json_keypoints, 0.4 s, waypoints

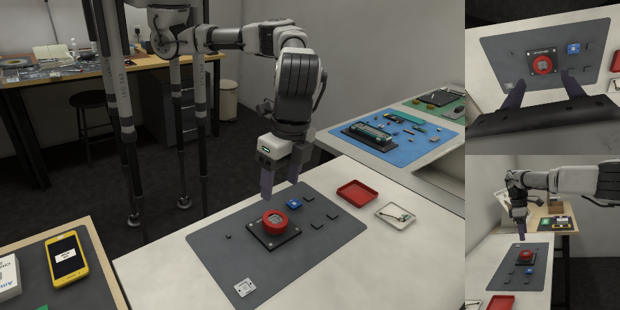R 847 -18 129, 0 1 -100, -17 99 1, 70. Camera 1180 -348 487, -71 46 -54, 52 85 4
{"arm": {"points": [847.6, -19.3, 249.4, 854.8, -62.9, 129.1, 839.6, 26.0, 129.8]}}

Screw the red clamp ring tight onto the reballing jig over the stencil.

{"done": true}
